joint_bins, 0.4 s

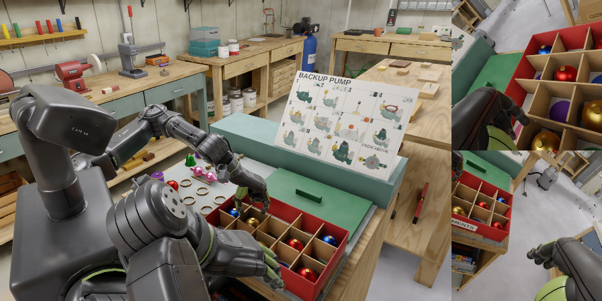R joints 145 78 -72 142 -59 108 -110, 218 -260 1124, 0 0 -100, 100 0 0, 96, tips 15 -12 123, 21 106 124, 4 106 125, -13 107 122, -28 104 102. L joints 100 36 -91 117 68 -69 65, 453 32 959, -3 -6 -100, -92 40 0, 30, tips 15 -16 124, 15 -78 125, 6 -44 71, -10 -40 64, -22 -39 57. Torso joints 342. Base. Camera 72 -526 1531, 41 77 -48, 87 -49 -3

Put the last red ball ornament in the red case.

128 129 128 129 128 128 128 255 128 128 128 128 128 128 128 128 128 128 128 128 128 128 128 141 175 140 157 154 119 106 81 128 128 128 128 128 128 128 128 129 128 128 129 128 128 131 129 128 128 128
